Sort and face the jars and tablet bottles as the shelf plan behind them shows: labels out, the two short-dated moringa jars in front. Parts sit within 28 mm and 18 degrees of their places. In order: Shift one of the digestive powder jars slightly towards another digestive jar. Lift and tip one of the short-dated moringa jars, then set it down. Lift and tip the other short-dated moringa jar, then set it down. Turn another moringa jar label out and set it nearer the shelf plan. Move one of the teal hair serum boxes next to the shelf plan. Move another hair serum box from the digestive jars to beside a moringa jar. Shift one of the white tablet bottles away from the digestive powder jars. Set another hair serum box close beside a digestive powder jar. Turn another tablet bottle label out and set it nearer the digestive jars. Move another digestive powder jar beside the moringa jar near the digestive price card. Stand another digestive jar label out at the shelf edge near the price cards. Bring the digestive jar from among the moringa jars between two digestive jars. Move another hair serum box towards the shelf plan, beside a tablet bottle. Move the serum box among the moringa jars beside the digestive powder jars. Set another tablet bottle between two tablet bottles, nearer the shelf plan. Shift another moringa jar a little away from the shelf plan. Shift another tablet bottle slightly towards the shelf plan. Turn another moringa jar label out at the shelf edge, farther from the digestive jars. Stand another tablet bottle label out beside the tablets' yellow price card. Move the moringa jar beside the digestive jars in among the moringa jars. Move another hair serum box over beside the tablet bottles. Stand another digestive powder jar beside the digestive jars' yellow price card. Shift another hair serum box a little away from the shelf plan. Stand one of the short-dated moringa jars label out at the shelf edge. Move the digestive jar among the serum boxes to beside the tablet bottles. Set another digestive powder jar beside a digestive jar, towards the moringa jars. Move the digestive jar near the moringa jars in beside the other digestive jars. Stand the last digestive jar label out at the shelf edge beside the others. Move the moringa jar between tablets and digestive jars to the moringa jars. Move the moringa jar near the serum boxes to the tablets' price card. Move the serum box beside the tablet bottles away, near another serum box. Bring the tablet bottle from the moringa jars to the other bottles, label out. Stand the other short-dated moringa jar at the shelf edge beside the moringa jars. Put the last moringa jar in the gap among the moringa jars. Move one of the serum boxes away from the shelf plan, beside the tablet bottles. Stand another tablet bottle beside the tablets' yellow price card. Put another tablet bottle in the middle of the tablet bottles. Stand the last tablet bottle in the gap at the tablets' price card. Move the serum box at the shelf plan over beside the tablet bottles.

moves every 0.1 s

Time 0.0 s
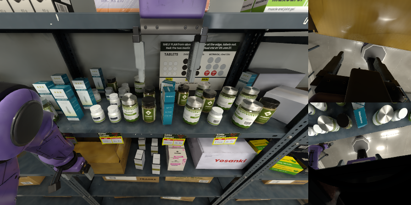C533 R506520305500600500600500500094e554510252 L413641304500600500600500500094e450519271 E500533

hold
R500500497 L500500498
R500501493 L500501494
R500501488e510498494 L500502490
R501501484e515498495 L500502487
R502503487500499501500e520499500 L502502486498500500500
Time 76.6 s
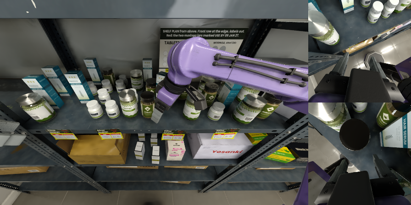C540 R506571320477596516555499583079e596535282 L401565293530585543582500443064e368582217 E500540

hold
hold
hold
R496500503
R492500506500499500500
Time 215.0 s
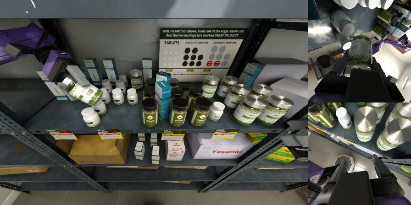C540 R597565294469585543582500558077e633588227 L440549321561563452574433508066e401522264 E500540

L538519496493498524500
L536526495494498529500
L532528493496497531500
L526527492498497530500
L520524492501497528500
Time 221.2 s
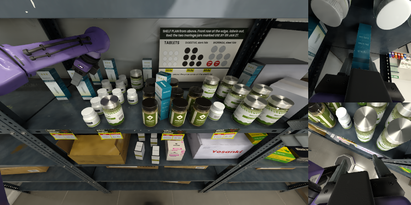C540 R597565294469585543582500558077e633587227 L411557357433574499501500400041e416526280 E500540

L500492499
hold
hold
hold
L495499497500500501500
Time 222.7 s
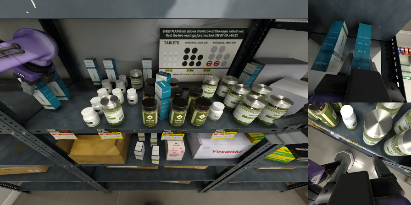C540 R587567297475590535579498562077e634582232 L377556338433574508489501401041e385534258 E500540

R448509518487492487490 L494512499
R453508521488493488500 L500509500
R464507521490494490500 L501505500499500500516
R478505519493496493500
R488502514496498496500
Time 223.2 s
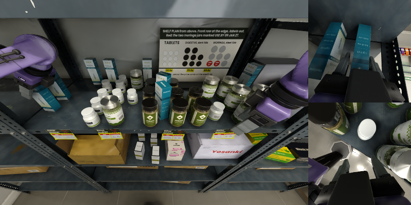C540 R570570306488598518572496569067e631561248 L377560338433574508488500401057e383536257 E500540

R495500508
R498500503500499500500
hold
hold
hold
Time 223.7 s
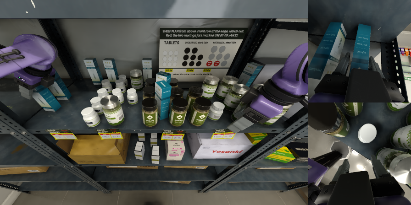C540 R569570307489598517571496570067e630559251 L377559338433574508489500401057e383536257 E500540

hold
R497500504499500499500 L505500500501499498500
R495502511497499497500 L513501499503497496500
R494504525494497494500 L526505498505495491500
R494507536492495493500 L536509497507493487500
R492509540491494493500 L539511497509492484500e502495497
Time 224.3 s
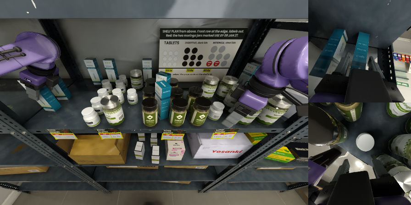C540 R568571315494599510569496573067e626554258 L385561337440580509494506400057e385533257 E500540

R490510536491494494500 L535511495509491483500e498500494
R488508526493496496500 L527511486510489482500e490506487
R488506515496497497500 L521513475511486480500e481515479
R492502506 L517513465513482476500e470531473
R496501501500499499477 L514512460514479472500e464548471
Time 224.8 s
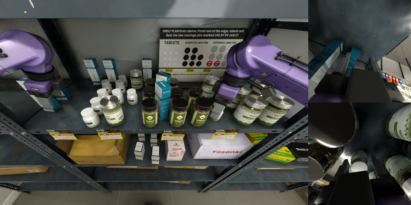C540 R563575325500600500564500577067e618548269 L397567330463592514517522404057e379538250 E500540

L510508457514477469500e464562472
L507504457513477468500e468571474
L504500455511478467500
L503496453510478466500
R500499499500500500495 L502494453509479468500
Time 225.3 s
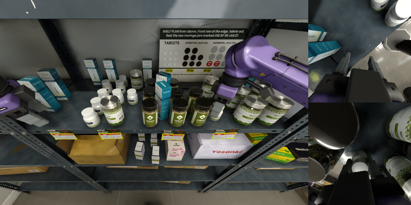C540 R563575326500600500564500577047e618549270 L401568310503596529559521422057e366569239 E500540

L502493457508480471500e499556481
R501494500 L501494464506483477500e502541480
R501489501 L501495471504487481500e503529480
R501486501 L500496479503491486500e503520484
R500488500 L500497486502494491500e502513488
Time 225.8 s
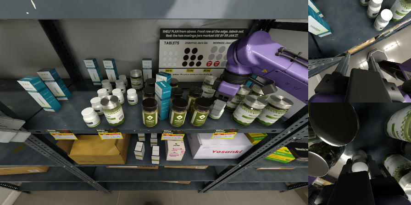C540 R563572326500600500564500577047e617547270 L402565295528586542581503441057e367589231 E500540

R500492500 L499498493
R500496500 L500499497500499498500
R500499500
hold
hold
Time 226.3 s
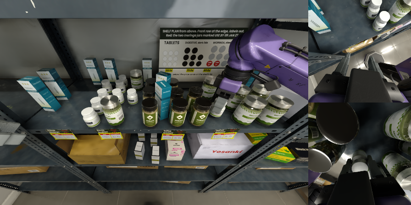C540 R563570326501600500564500577047e617545269 L402565293530585544582500443057e367590229 E500540

R499500494500501501500
R497500487501503502500
R493501474502507502500 L500500500
R487500463504511503500e513505481
R479498455504514504500e512503480
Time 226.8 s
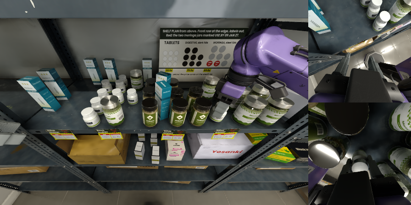C540 R560570318498600503569499572047e620546265 L402565293530585544582500443057e367590229 E500540

R472494455505516505500e507498483
R465489462504516506500e500490489
R459484471504516506500e492482496
R450478481504517507500e483474504
R443474489505518508500e475468508
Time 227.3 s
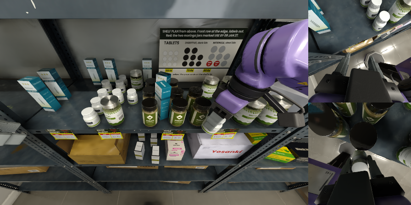C540 R545565302492599512585501553047e619541261 L402565293530585544582500443057e367590229 E500540

R438472495506519509500e468465510
R438472498507519509500e465465509
R443473502507518508500e464467507
R448475506507516508500e465471506
R450475513508517508500e462473505
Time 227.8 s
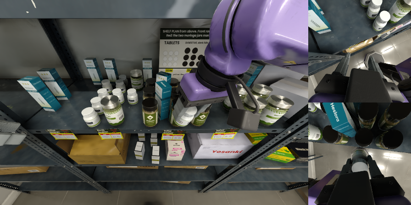C540 R519553302486596524596508527047e604526265 L402565293530585544582500443057e367590229 E500540

R449475519509518508500e458474504
R447476524510519508500e453475504
R445480527510519508500e451478503
R446486528510519508500e450481503
R449493528510518508500e451486503
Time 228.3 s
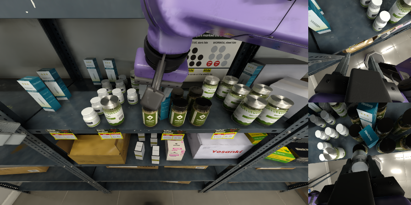C540 R496544311485590541599517500047e583515266 L402565293530585544582500443057e367590229 E500540

R457502526509516507500
R464511524508515505500
R472522524506515504500
R477532524504516504500e468501507
R484536524500515503500
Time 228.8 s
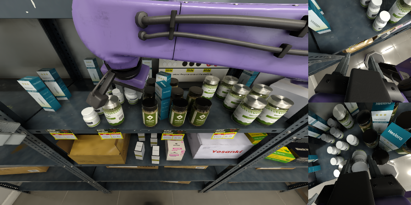C540 R480550322490584554594525478047e565512267 L402565293530585544582500443057e367590229 E500540

R490537523497514502500
R495534520492513501500
R497531516486512501500
R496526512479512502500e478518525
R493522510473512502500e474524530
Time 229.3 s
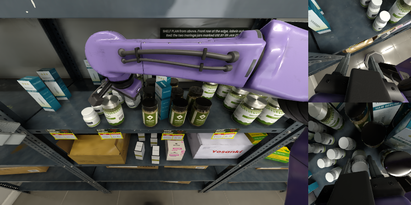C540 R477565331499591541587521456047e554517274 L402565293530585544582500443057e367590229 E500540

R492519508471512502500e470528529
R491516507473511502500e469529525
R493513505478509501500e474526519
R495509503484507501500
R498509501491504501500
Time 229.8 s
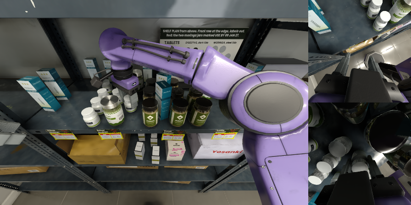C540 R473572333500600503578502437047e542529285 L402565293530585544582500443057e367590229 E500540

R500510500
R501509500
R501505500500500500517
R500501500
hold
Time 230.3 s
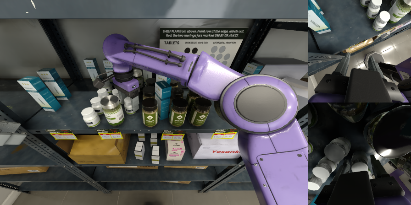C540 R473575334500600500577500436064e542530286 L402565293530585544582500443057e367590229 E500540

L500500500
R500499500
R500496500503499499500
R499492499507497498500
R498486498514495498500
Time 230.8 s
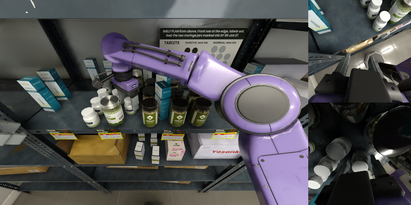C540 R473574334501600503578502437064e541529285 L402565293530585544582500443057e367590229 E500540

R498481497520494497500
R500479497524493497500e512476478
R502480497525493497500e515477477
R506481496526492497500e519477475
R509479494525492497500e521477473
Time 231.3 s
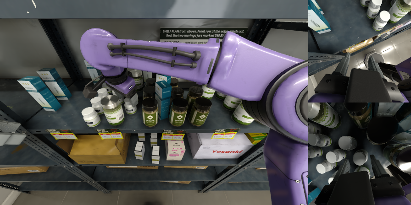C540 R473565333503593538584518449064e547519275 L402565293530585544582500443057e367590229 E500540

R510473489521491497500e522479473
R510467485516491497500e521482476
R511465483510491497500e520487481
R513468483505491497500
R518477483501491497500e527496493
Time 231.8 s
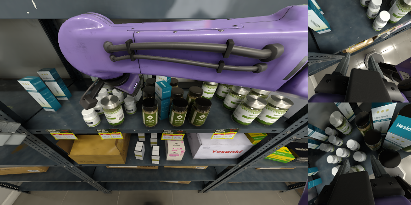C540 R478552327499581559591525467064e557511265 L402565293530585544582500443057e367590229 E500540

R526486483500492497500e535500501 L501500501
R538495480499491496500e547503502 L504499505
R548500476498490496500e556506497 L509498510500501500500e498491502
R553503476498489496500e561512498 L517497519500504500500e497482505
R555504479498489496500e562520501 L526496529499506500500e496472509
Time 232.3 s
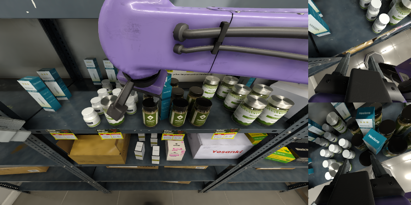C540 R494548317495581558596520481064e578513264 L404565296531585543581500442057e367587230 E500540

R556505483498488496500e562525500 L535495541500508500500e497463516
R558506486498487496500e562529494 L541496551500510499500
R562508486499486495500e563534488 L545495555501511498500
R565509485499486495500e562541483 L545495554502510497500
R565510485499486496500e558546480 L542495548502509498500
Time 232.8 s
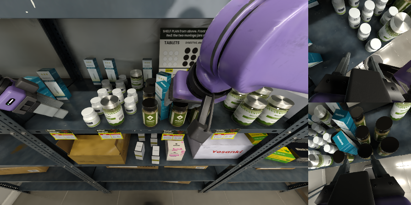C540 R521551310488582556599514502064e607527261 L422562317538585537572498430057e367569241 E500540

R563510485499486496500e552549477 L537496543502508498500
R563511486499486496500e547554474 L534497540503508498500
R566513486499485496500e542561470 L533498540503507498531
R570514486499484496500 L534498541503507499500
R574515485499484495500 L535498542502508499500
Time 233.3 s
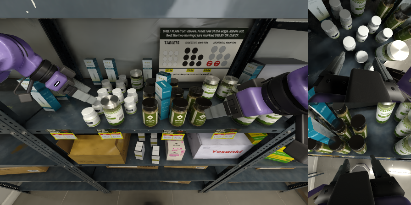C540 R550556304479583552596509525064e629553248 L437561336545583534563498422088e373555255 E500540

R576515485499483495500 L536499542502508500500
R576515484500483495500 L536500542501508500500
R572514486500484496500 L535500543501507501500
R566513487500485496500 L535500543501508501500
R556511489499488496500 L532500540501507501500
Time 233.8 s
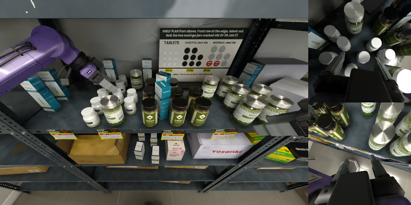C540 R582562297471584547587503549064e634581233 L453561355548583529552500415088e386546273 E500540

R546510491499490497500 L527501534501506501500
R533507494499493498500e498513485 L519501524501504501500
R522504496500495498500e498504490 L512500516
R510501497
R503500498 L501500503500500500500
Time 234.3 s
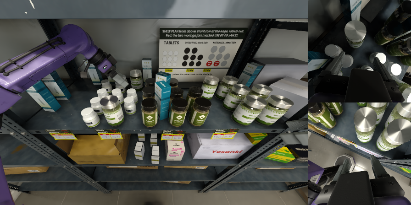C540 R597565294469584544581500558064e633588227 L461562366548584526547501412088e396543282 E500540

hold
R500501500499500500500
L500500500
hold
hold
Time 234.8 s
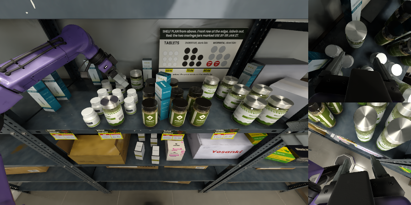C540 R597565294469585543581500558064e633588227 L461562366548584526547501412088e396543282 E500540

hold
hold
L499499500
hold
hold
R500499500 L500500499
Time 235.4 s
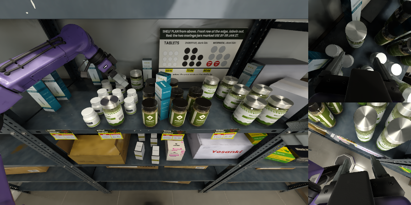C540 R597565294469585543581500558064e633588227 L461561366548584526547501412088e396543282 E500540

hold
hold
L504501505500501501500
L510502511500503501500
L520507522499505502500
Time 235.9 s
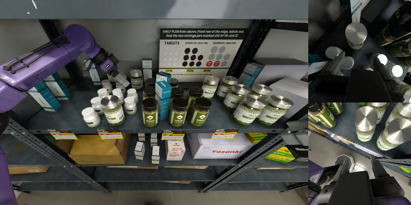C540 R597565294469585543581500558064e633587227 L463562368548584526546501411088e399543284 E500540

L529511530499506502500
L534515532499506503500
L534516528499506503500
L527513519499505502500
L519509511499504501500
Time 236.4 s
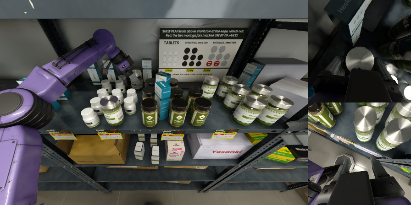C540 R597565294469585543581500558064e633587227 L476568380547587518536500407088e418545295 E500540

L509505504
hold
L500500500
hold
hold
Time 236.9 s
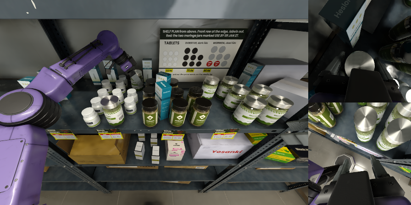C540 R597565294469585543581500558064e633587227 L478569381547587518535500406088e422545297 E500540

L500500500500500500472
L500500500
hold
hold
L500497500
L500492501500500500493
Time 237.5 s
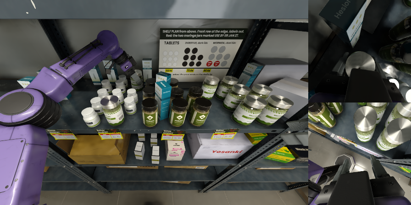C540 R597565294469585543581500558064e633587227 L478569381547587517535500406065e422546297 E500540

L500487500500500500504
L500485499
L500488499
hold
L500497500
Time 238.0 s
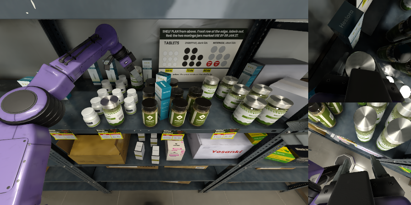C540 R597565294469585543581500558064e633587227 L478564381547587517535500406065e425544297 E500540

hold
hold
hold
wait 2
Le498506502
Le498510504
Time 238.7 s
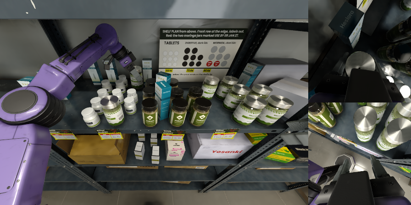C540 R597565294469585543581500558064e633587227 L478564381547587517535500406065e425544297 E500540

Le498514506
Le500515506
hold
Le501513505
L503497497500499498500
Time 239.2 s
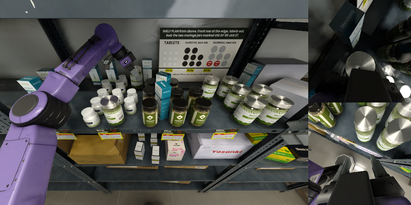C540 R597565294469585543581500558064e633587227 L478564381547587518535500406065e425550300 E500540

R500500500 L507495494499498496500
L514490490498496492500
L523485487497494487500
L533480490496492483500
L540478496496491481500e502505502
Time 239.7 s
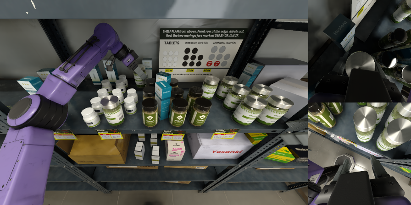C540 R597565295469585543581500558064e633587227 L486559377557580519541492409065e421552299 E500540

L546478500496491481500
L550480502496492481500
L553479503495493481500
L555478504495493481500
L554477503494493482500
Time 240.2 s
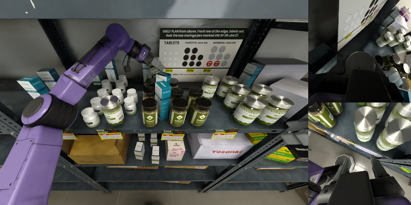C540 R597565295469585543581500558064e633587227 L508550378576562522547472416065e428552301 E500540

L550478500494494483500e528501504
L542480494492496485500
L535483486491498488500
L528485476490499491500
L524487467489501493500
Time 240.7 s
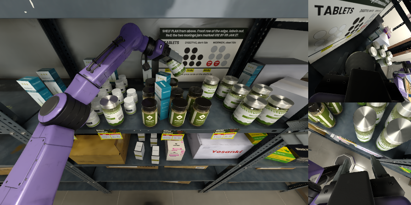C540 R597565294469585543581500558064e633587227 L527541374586547520544452424065e437552302 E500540

L528491464489502495500
L535496465491503496500
L543500468494503499500e516499499
L545503471e520498500
L544505470500502503500
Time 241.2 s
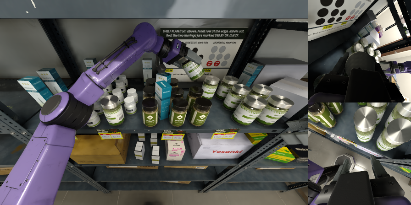C540 R597565295469585543581500558064e633587227 L544539360589545511539441429065e440551301 E500540

L539508467504503505500
L534512466506503508500
L531517467508503511500
L529525465510503517500
L528533462512504522500e525484488
